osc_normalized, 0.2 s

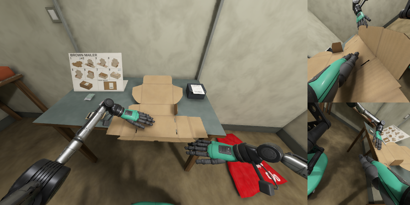R 326 -232 788, 1 5 -100, 39 92 6, 30, tips 56 104 74, 27 144 97, 4 154 102, -18 145 98, -40 123 85. L 518 125 768, 2 -20 -98, -2 98 -20, 30, tips 55 -104 75, 27 -143 98, 4 -154 101, -18 -144 98, -39 -121 88. Base. Camera 144 3 1299, 75 4 -66, 4 -100 -1

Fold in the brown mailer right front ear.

[0.116, -0.064, 0.120, -0.076, 0.026, 0.014, 0.37, 0.000, 0.000, 0.000, 0.000, 0.000, 0.000, 0.000, 0.000, 0.000, 0.000, 0.000, 0.000, 0.000, 0.000, 0.000, 0.000, 0.000, 0.000, 0.000, 0.000, 0.000, 0.69, 0.000, 0.000, 0.000, 0.000, 0.000, 0.000, 0.000, 0.000, 0.000, 0.000, 0.000, 0.000, 0.000, 0.000, 0.000, 0.000, 0.000, 0.000]
